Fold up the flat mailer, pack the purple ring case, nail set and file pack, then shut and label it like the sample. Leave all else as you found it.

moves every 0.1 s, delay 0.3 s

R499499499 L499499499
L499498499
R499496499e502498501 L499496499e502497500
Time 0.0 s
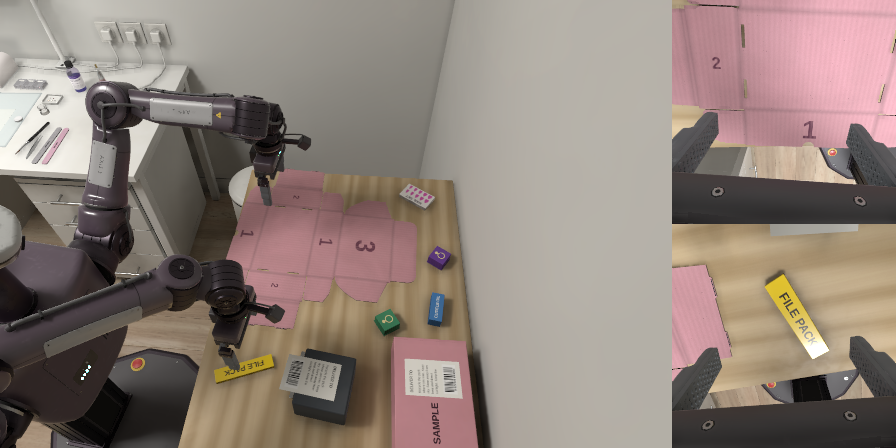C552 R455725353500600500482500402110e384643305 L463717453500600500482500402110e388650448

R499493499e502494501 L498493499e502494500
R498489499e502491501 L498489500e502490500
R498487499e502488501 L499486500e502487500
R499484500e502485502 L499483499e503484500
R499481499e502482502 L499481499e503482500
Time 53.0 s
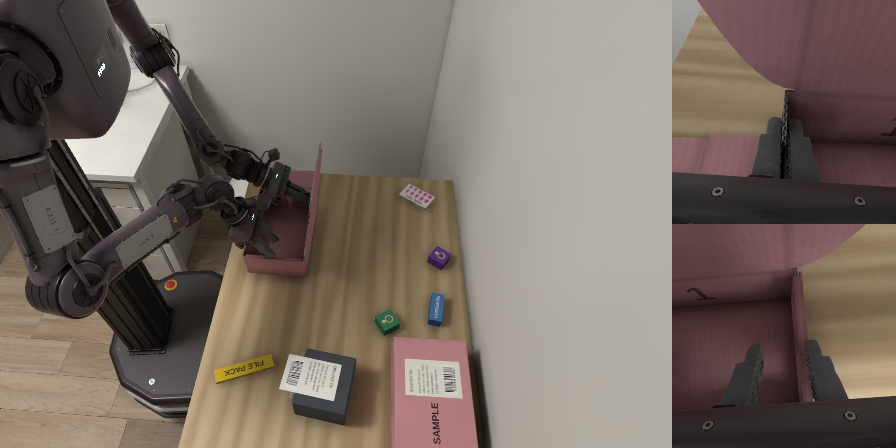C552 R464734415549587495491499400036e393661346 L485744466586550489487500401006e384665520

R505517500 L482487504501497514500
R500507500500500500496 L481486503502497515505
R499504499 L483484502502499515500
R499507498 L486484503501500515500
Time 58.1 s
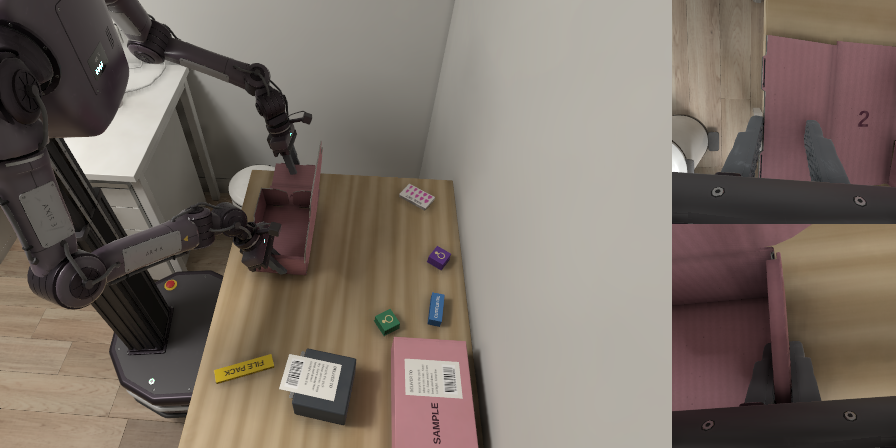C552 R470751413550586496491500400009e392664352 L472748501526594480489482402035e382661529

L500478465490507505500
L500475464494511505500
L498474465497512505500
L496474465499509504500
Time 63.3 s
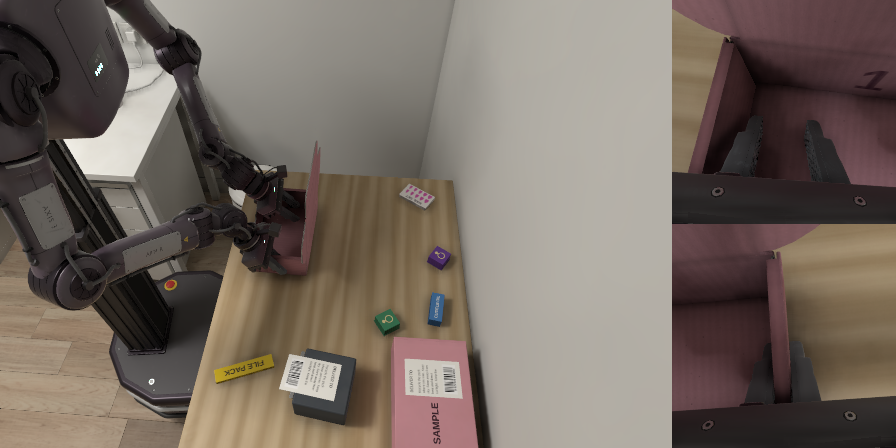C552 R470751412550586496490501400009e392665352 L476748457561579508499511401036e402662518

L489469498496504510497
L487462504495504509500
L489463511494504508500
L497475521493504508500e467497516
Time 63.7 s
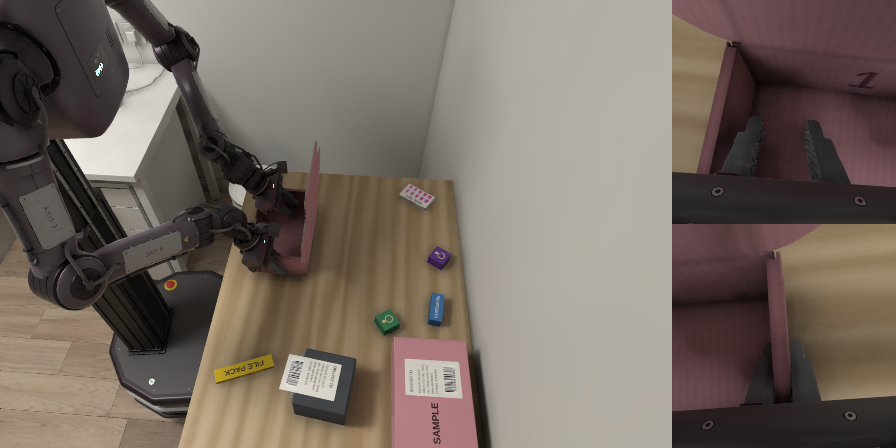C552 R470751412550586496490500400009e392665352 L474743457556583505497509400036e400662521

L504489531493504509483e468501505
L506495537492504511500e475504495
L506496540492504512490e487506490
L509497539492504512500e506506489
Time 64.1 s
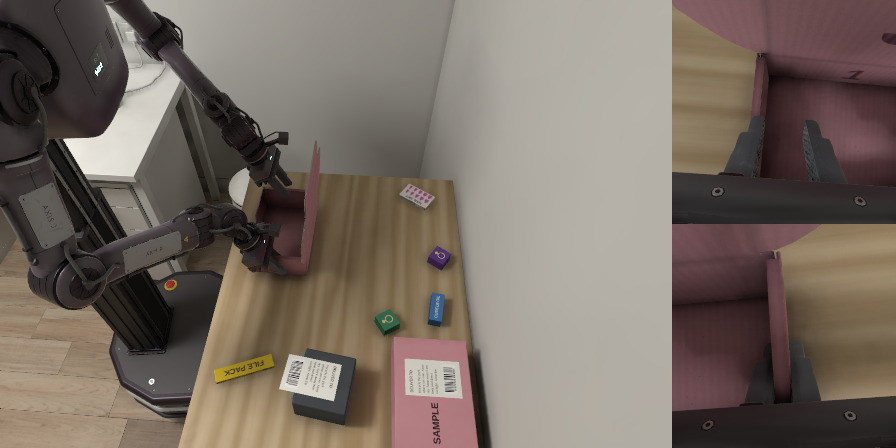C552 R470751412550586495490500400009e392665352 L471729464545589494490498401026e388660530

L513497533491504513500e523504490
L518497524491503513500
L521498514492502513493
L523498507493502513500e554490494
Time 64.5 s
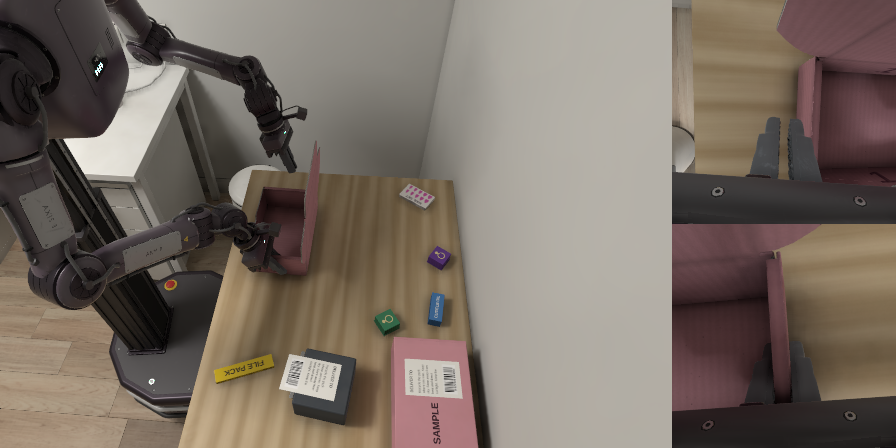C552 R470751412550586495490500400009e392665352 L474728481529594480485484402007e382662528

L526497503493502513500e559480499
L529498498493501512500e561474497
L532499493493501511500e560470490
L526500485495501508500e547473486
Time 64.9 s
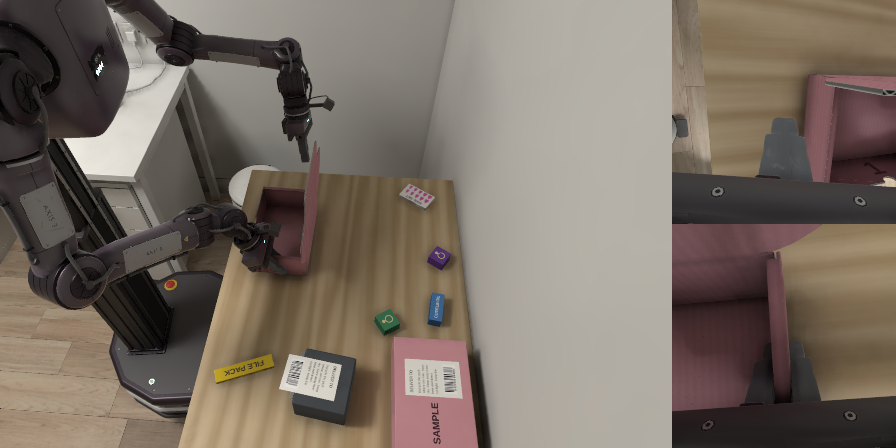C552 R470751412550586495490500400009e392664352 L481727487512594469486470406000e401660524

L515500476498500504500e527485485
L505501479
L501500490
hold
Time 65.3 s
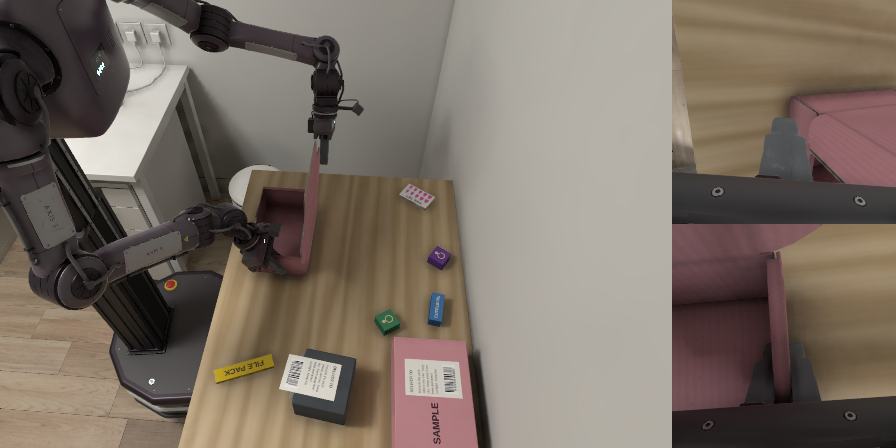C552 R470751412550586495490500400009e392665352 L495726482496591458491458410000e426648521

L500501500
hold
hold
L487500500
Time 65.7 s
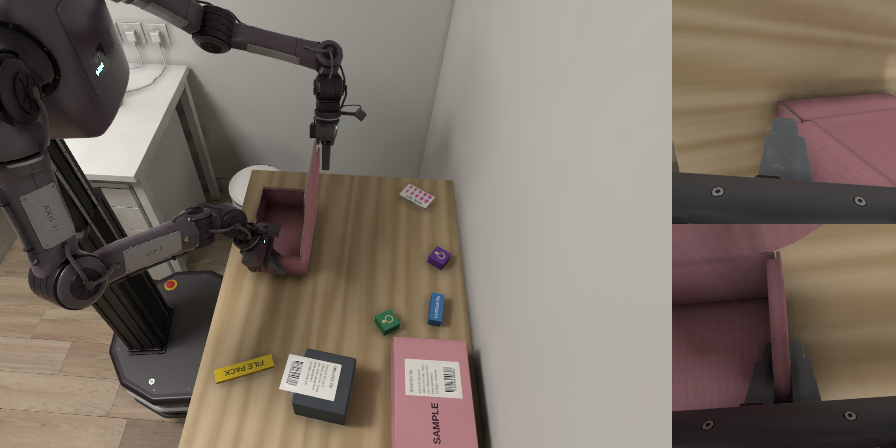C552 R470751412550586495490500400009e392665352 L496726478496591459491458410000e428647518

L474500502
L469500502e473508524
L471500500499500499500e476502527
L476500491499500495500e474503523
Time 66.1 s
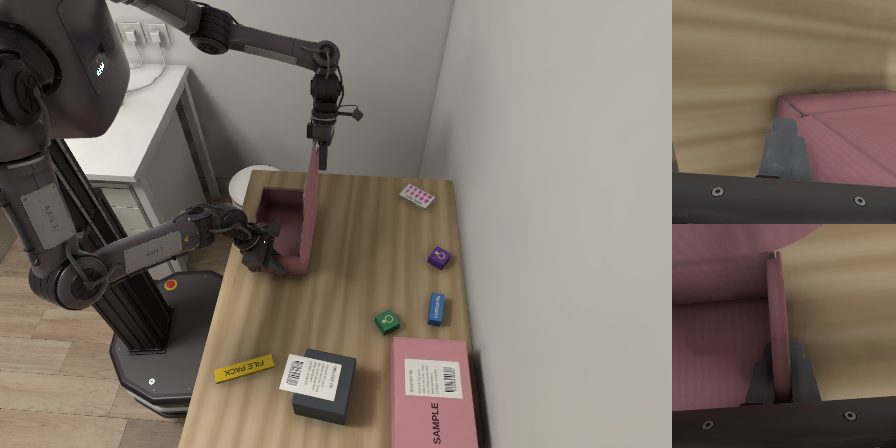C552 R470751412550586495490500400009e392665352 L492726478496591459491458409000e426648519

L483500481499501491500e471506516
L488499474498501488500
L493498472498500486500
L497497473501500485500
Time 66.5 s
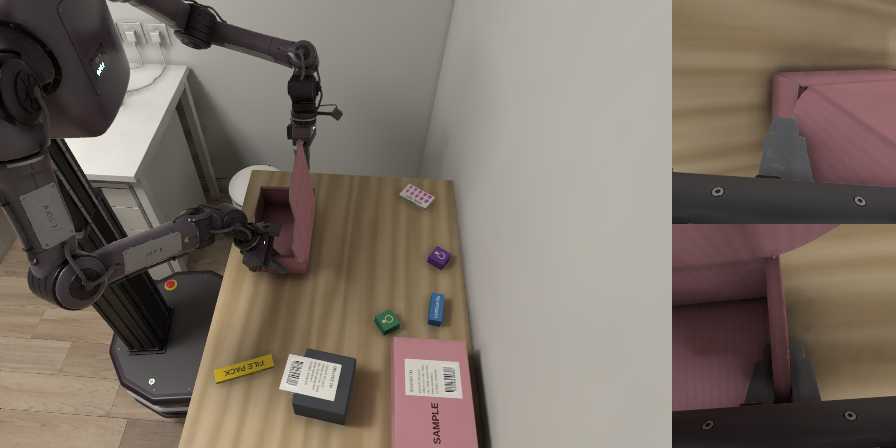C552 R470751413550587497492501400009e392664352 L482726478500591458490459410000e414651530

L499497475503499486500
L504498474504498487500
L510498473505498487500
L516499476505498489500
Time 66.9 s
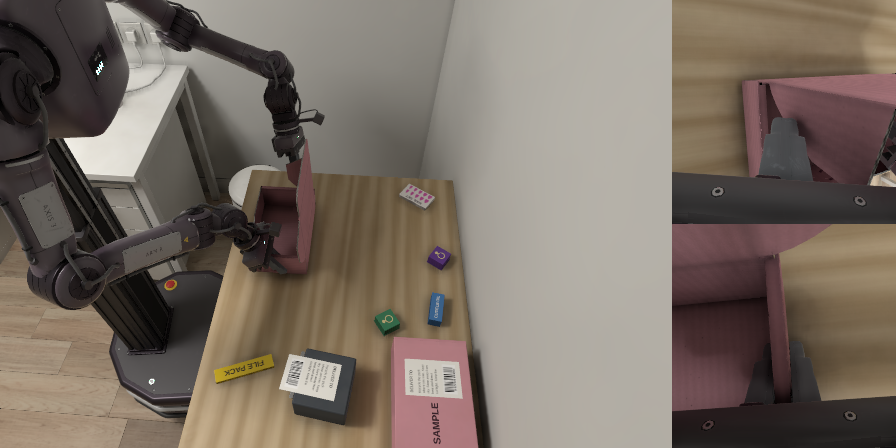C552 R470751413550587497492501400009e392664352 L478725466521589459480462409000e401655533

L520500481504498491500
L522500484503498493500
L521500488503498494500
L514500494
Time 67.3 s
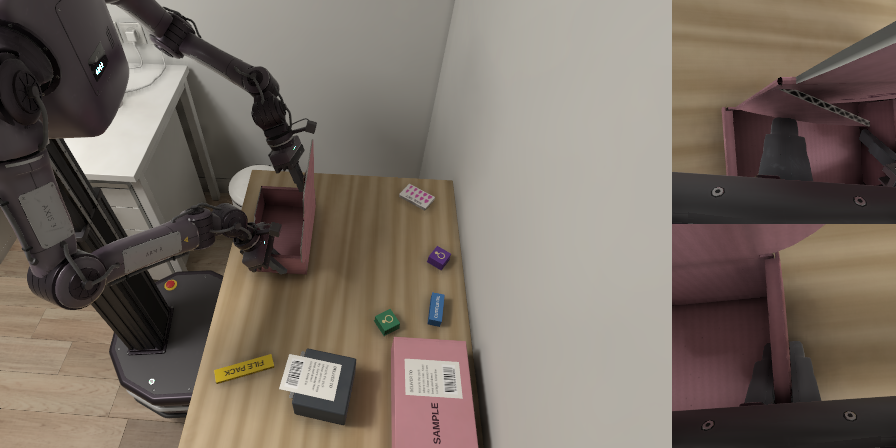C552 R470751413550586497492501400009e392664352 L483725456537586466478473406000e398658530

hold
hold
hold
hold
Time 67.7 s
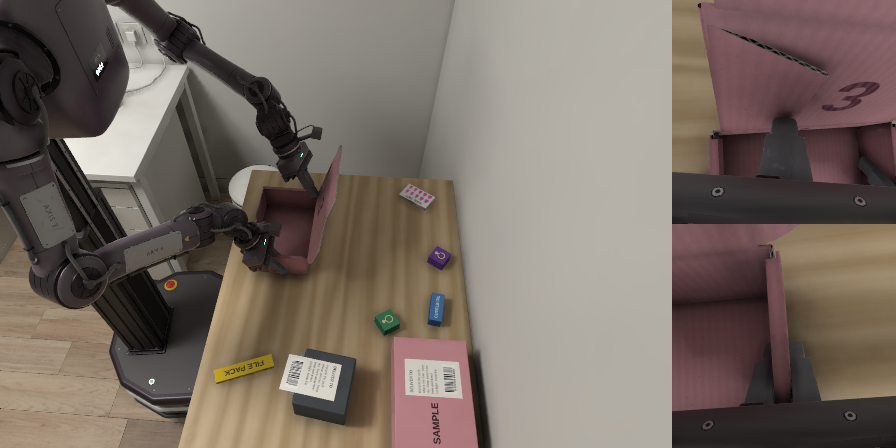C552 R470751413550587496490501400009e392665353 L489725452543585469478477405000e401659526

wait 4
L498501500501499499510
L480500503503498499500
L459499506506497499520
L449499507507496498500
R497512495499499500511 L451500511507496498532e479487526
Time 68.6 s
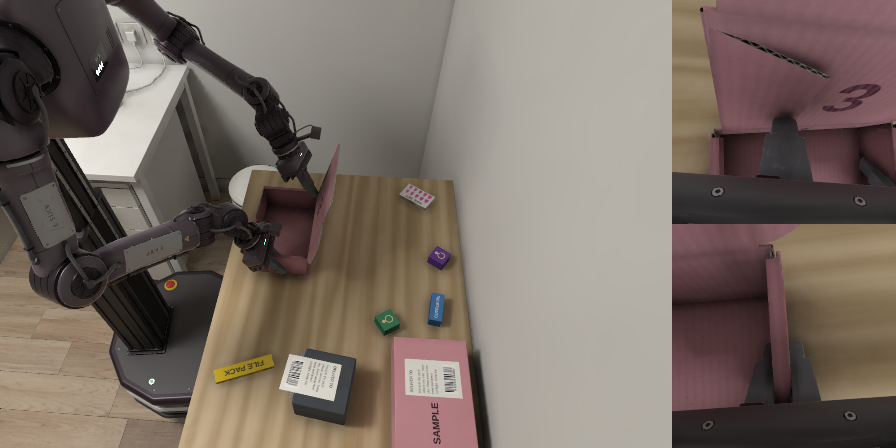C552 R470751413550587496490500400009e392665353 L489725452544585470478478405000e401659526

R497508496499500500500 L471509524509495498500
R497505497499500501521 L493519535511494498505
R497502497 L508528529508495499500
R497499498500501500522 L514534517505497500500
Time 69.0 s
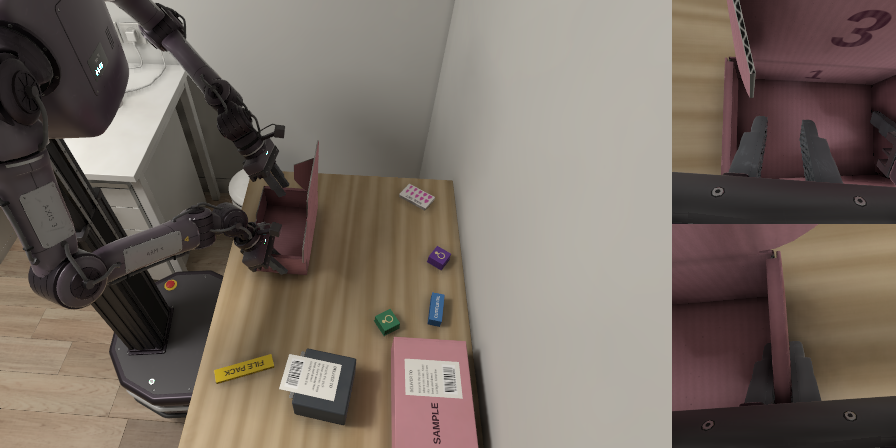C552 R470751413550586496491501400009e392665353 L467724457548586482484489402032e390656536

R499495500 L513537506
R497494500500500500500 L511536500501499499486
R493484500 L509530499
R489472501e499494485 L506523499500500500477e510506488
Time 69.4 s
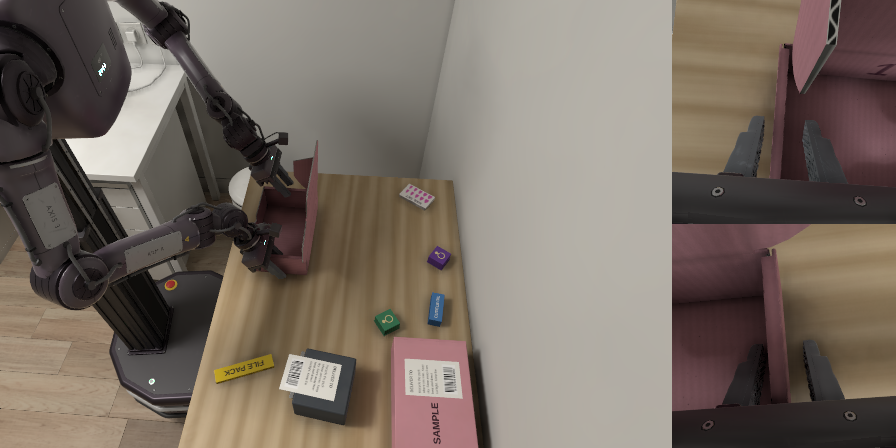C552 R469751412550587495490500401032e392665352 L471738468549587495490500401033e391655537

R485463501500500501500e500491481 L503514499
R483460499501500503495 L501506500500500500490
R488467492504499505500 L499504500
R496478485506498507485 L499506501
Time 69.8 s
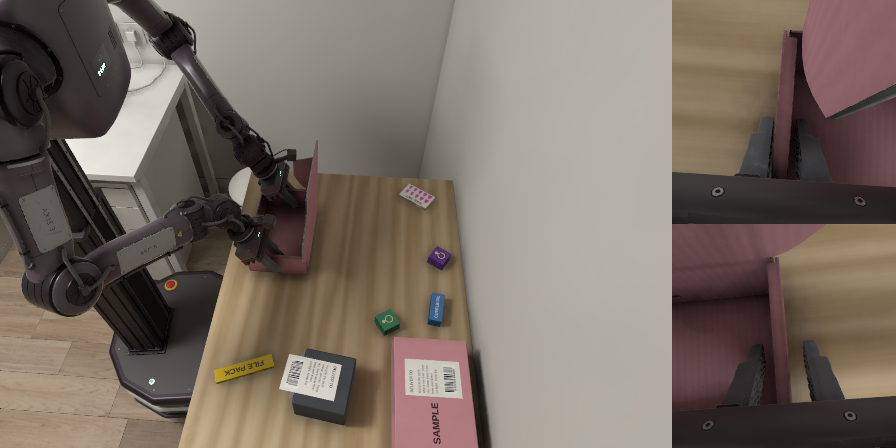C552 R466742413549587495490500401032e391663349 L475750468550587496490500400011e395658530

R502487479507497508500e455501507 L499509502500500500496
R505493476508497508500e456506522 L499512502
R507497476509497508489e465512538 L499513503
R511497476509496508500e482518553 L499514503
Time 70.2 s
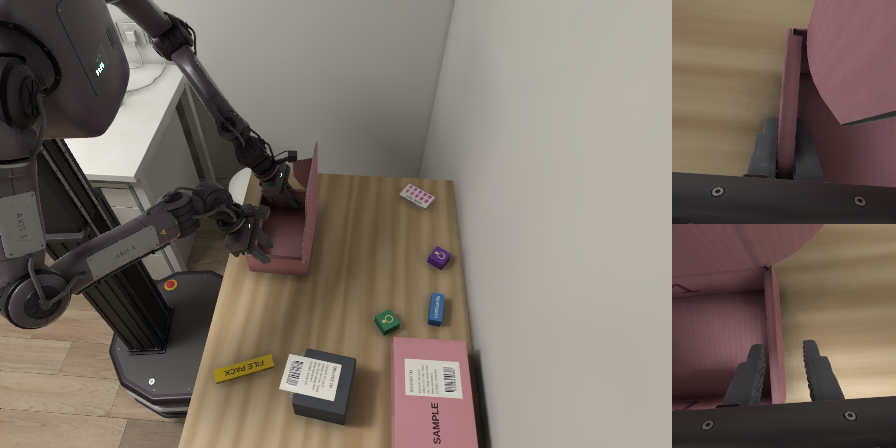C552 R462729408542591502492506400027e382659342 L475751468550587495491500400009e396659529

R514498477509497509500e504521566
R517499481510498511500e531520567
R516498488509498510500e545513544
R510498496e531504504
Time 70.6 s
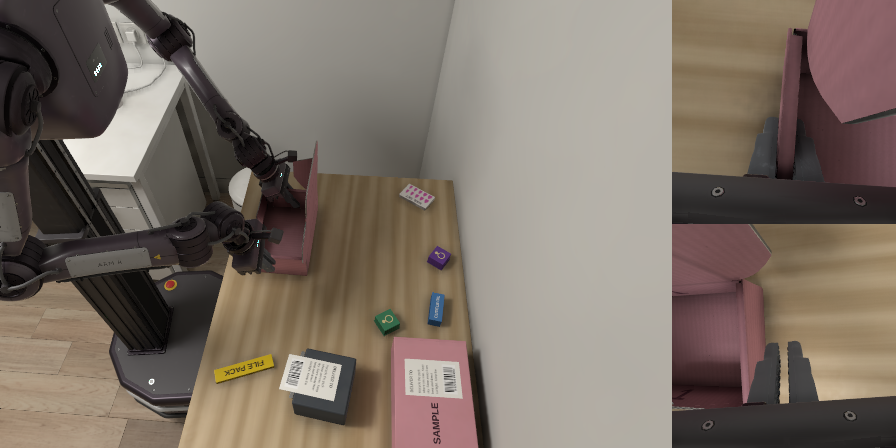C552 R466727397530594517495519402007e368664358 L475751468550586495491500400009e396659529

R504499498501499502504e513499474
R501500499500500500504e507495463
R502500500500500500504e506493461
R501500500500500500497e508491462
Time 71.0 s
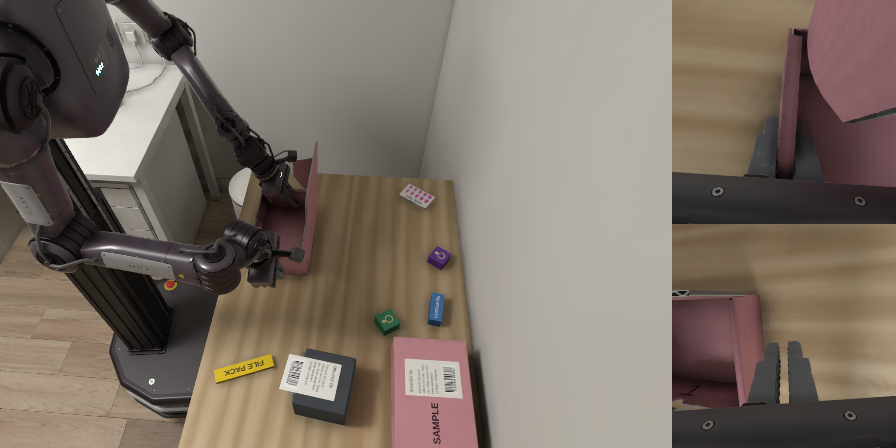C552 R470726394520594527495528404007e380670375 L475751468550586495491500400009e396659529

Re509488462
R501500501e511486464
Re513485466
Re514483468
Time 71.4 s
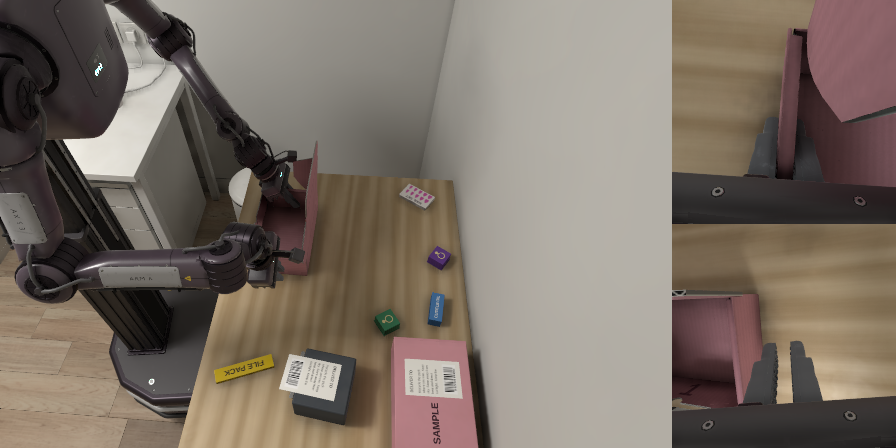C552 R470726393520594527494528404011e383667358 L475751468550586495491500400009e396659529

Re516481470
Re517480472
Re518480475
R505500499502499502495e522481480
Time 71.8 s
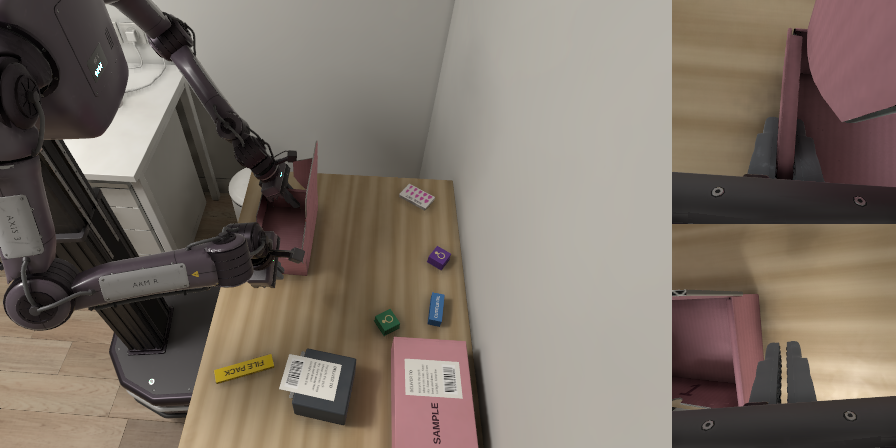C552 R470726393520594527495528404005e389660343 L475751468550586495491500400009e396659529

R515500496506499506500e534482486
R526499491508499509500
R533500498509499510500
R534500507508499508500
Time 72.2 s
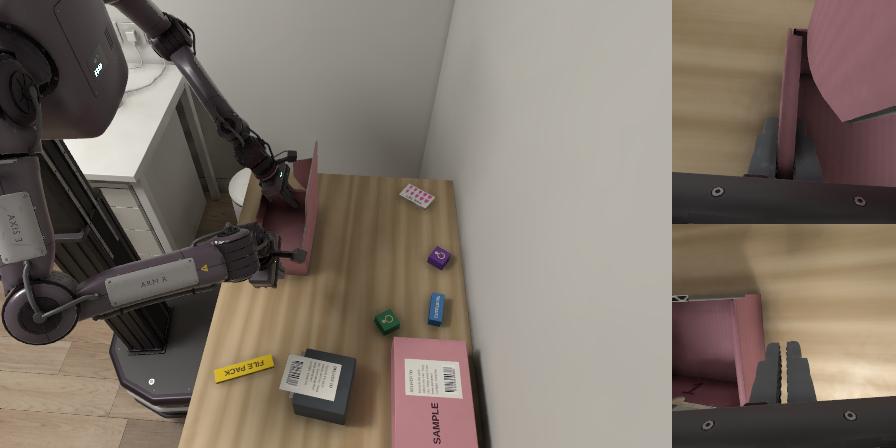C552 R472726393517594529495530405005e397652333 L475751468550586495491500400009e396659529

R524500520505499505500
R513500523502500502500
R505500514
hold
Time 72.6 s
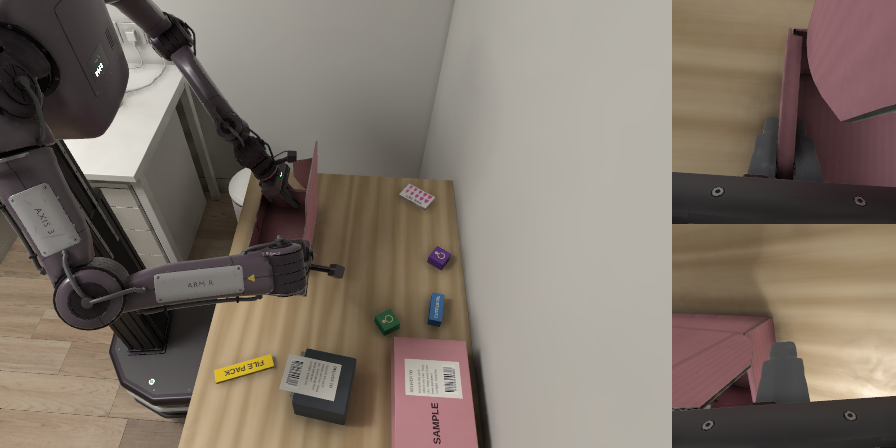C552 R484726392506591540491541409000e413651338 L475751468551586495491500400009e396659529

hold
hold
hold
hold
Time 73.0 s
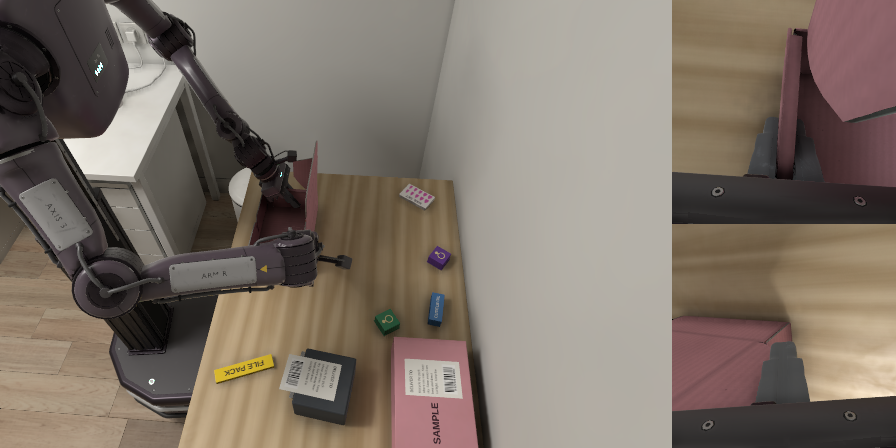C552 R487726399504591542491542410000e417652343 L475751468551586495491500400009e396659529

R502500501
R502501501
hold
hold
R487500502
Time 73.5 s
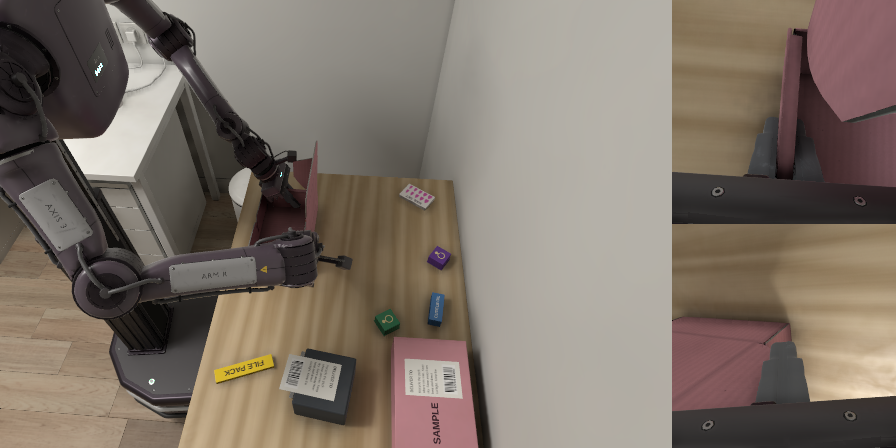C552 R487726398504591542491542410000e417652343 L475751468551586495491500400009e396659529

R474500504
R470500506500499499500
R473500508500499498500
R480500515499499495500
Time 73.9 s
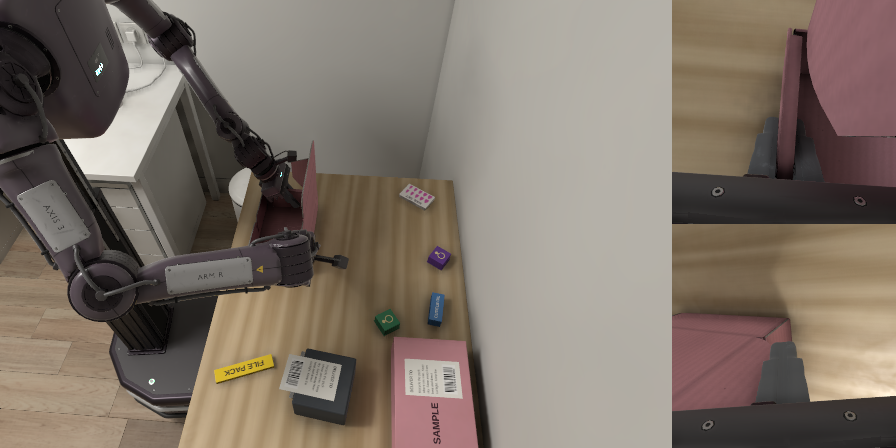C552 R485726399504591542491542410000e416652342 L475751468551586495491500400009e396659529

R488500521499499491500
R495499526499500488500
R499498528498500486500
R502497528496500486500
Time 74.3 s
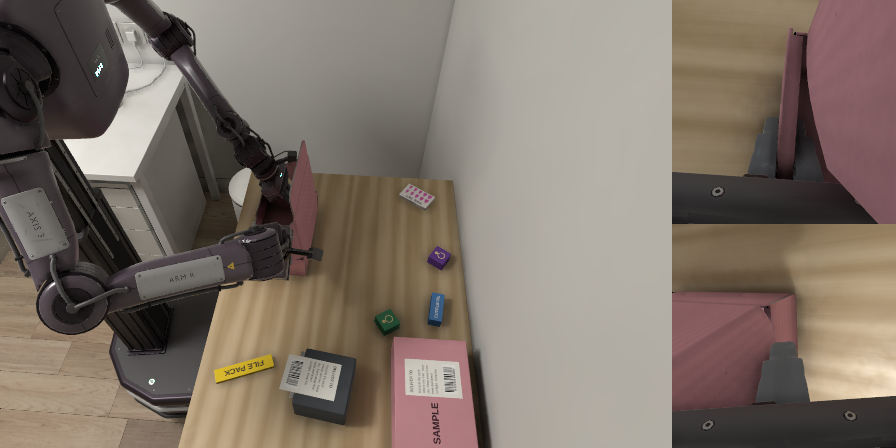C552 R474727403510591541494542409000e405654338 L475751468550586494489500401009e396658530

R504497526495501487500
R510498525493502488500
R516499523492502489500
R521499520493502490500
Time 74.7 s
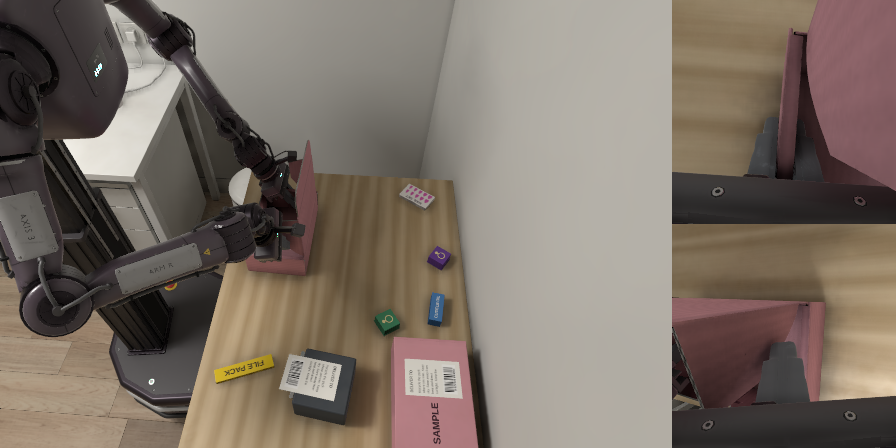C552 R473725414529589537502538407000e397656338 L475751468550586494490499401009e396659529

R523500514495502492500
R524500511496502494500
R523500507496502495500
R515500504
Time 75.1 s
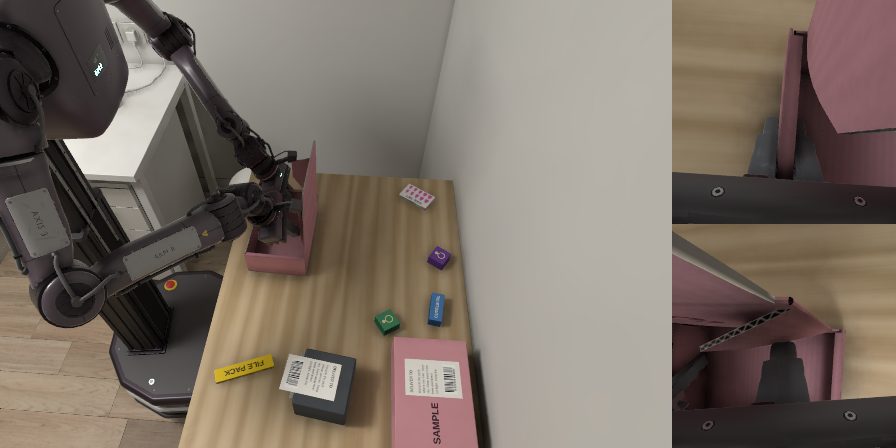C552 R479725422542587527504528404000e398659342 L475751468550586494490500401009e396659529

R506500501499501499500
hold
hold
hold
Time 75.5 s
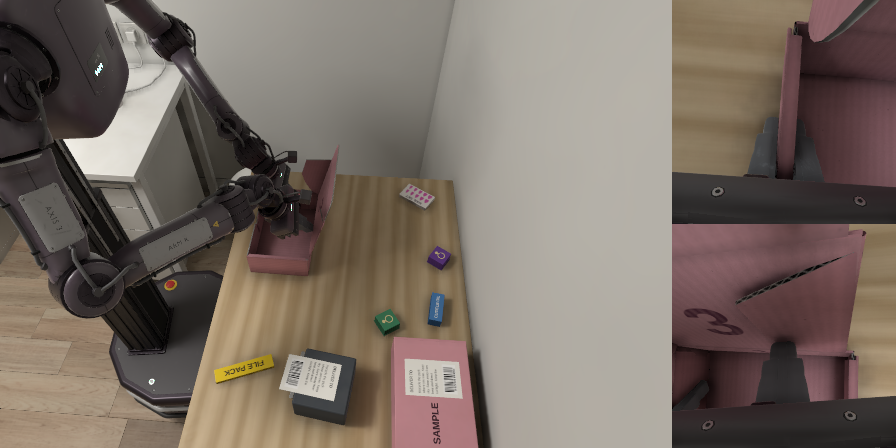C552 R487725425548585521503523403000e404660347 L476751468551586495491500400009e396659529

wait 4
R498501500500500500510
R480500501497501499500
R460499503494503499520e495493485
R449498504493504500500e500491484
R451498503493504500500
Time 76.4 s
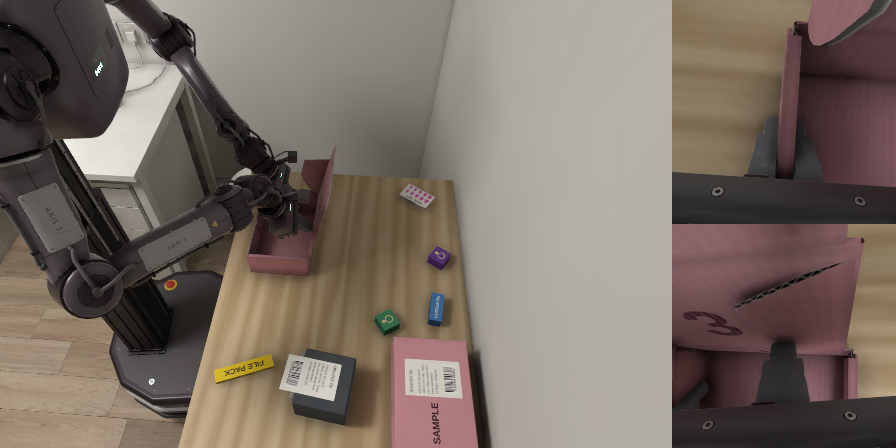C552 R485725425549585520503522402000e404660346 L476751468551586495491500400009e396659529

R471500501
R491501500
hold
hold
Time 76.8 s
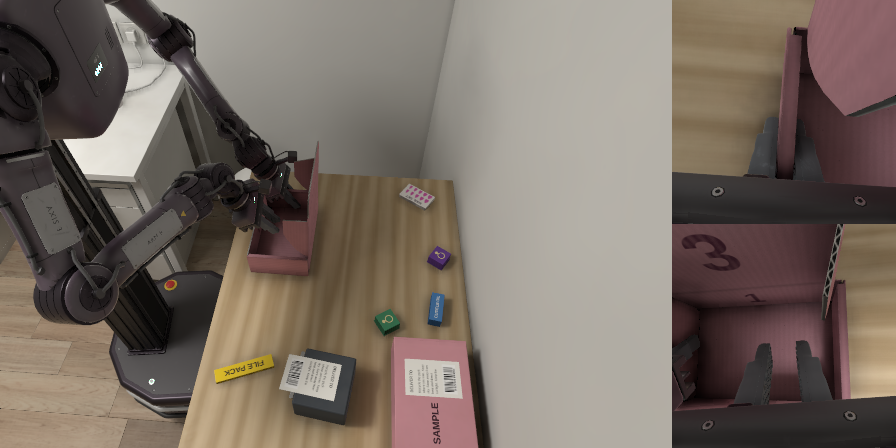C552 R466724426550586510498513401020e404656340 L476751468551586495491500400009e396659529

hold
hold
R496495480499498501500 L498509503501500501512
R491490460498495501500 L499505502501500501522
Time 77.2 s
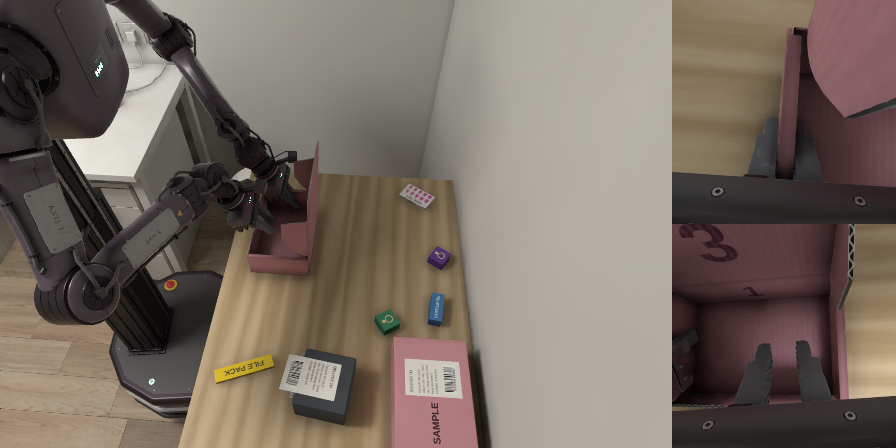C552 R464724426550586509498512401020e404656340 L476751468551586495491500400009e396659529

R488487452498494501500 L499502501
R487487453499494501500e480465462 L499499501500499501523
R490487455499494501500e487461466 L499498501
R495488457498494502500 L498494500500500500506
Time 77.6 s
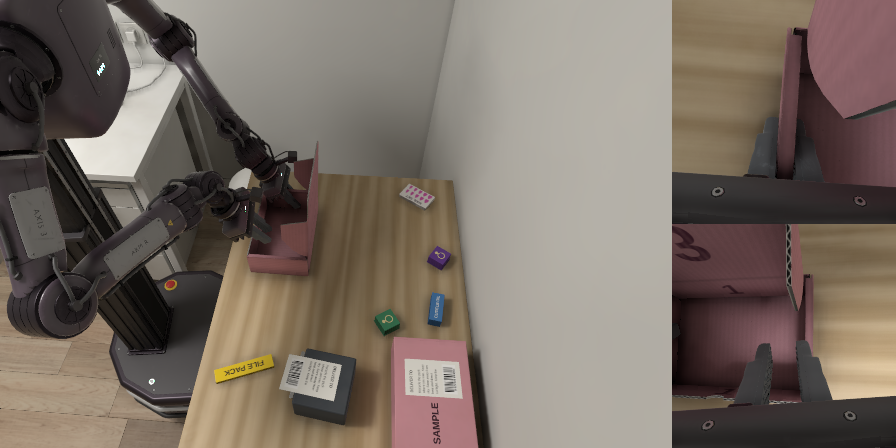C552 R462722418549586510501511401020e399651332 L476751468551586495491500400009e396659529

R502489459498494502500 L492482501
R510490461498494501500 L486469502500500501500
R519491464498494501500 L483460503500500502500
R527492467498494502500 L485457506501500503511
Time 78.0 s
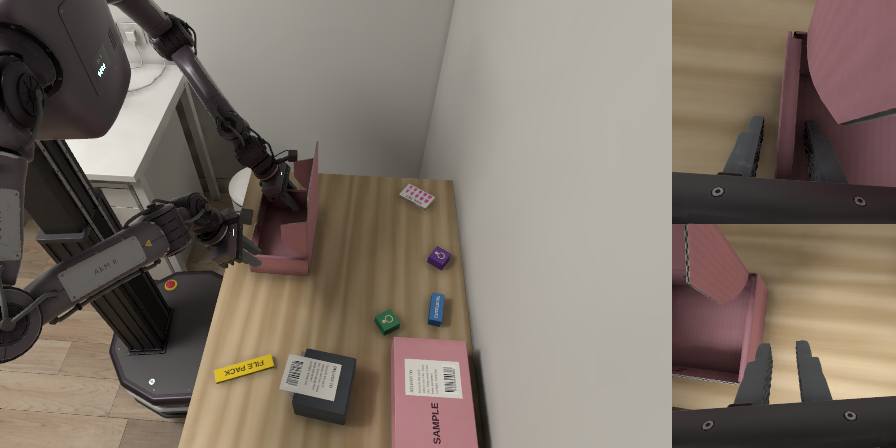C552 R459716395546588513511508401020e393635317 L475749468550586496492500400034e395659530

R534493470498494502500 L497464519501502503500e490489517
R537493471498494501500 L511473532500505503513e493488516
R539493471498494501500 L519478540500506503500
R539493471498495502500 L521481543501506503513
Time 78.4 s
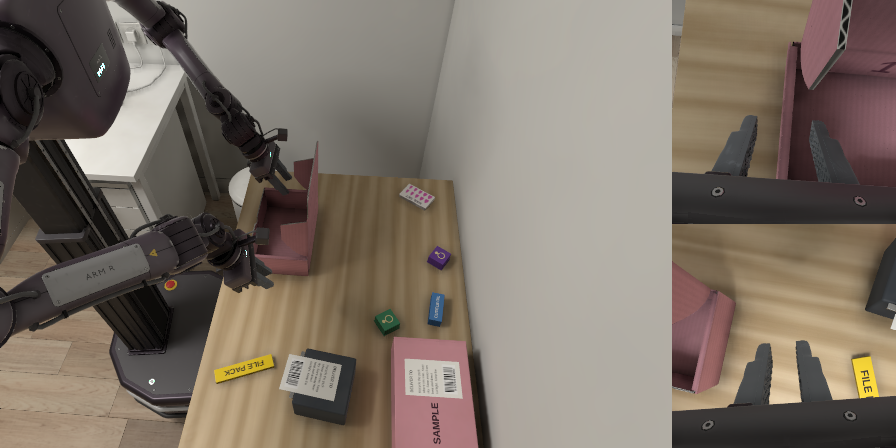C552 R469712379543589515521506402020e395623311 L469731470547588496491500400045e390654538

R538492472498495502500 L523482544501506502500
R538492472498494501500 L523481543500506502513
R538492471498494501500 L523480542500506503500
R538492471498494501500 L525479540501506503503
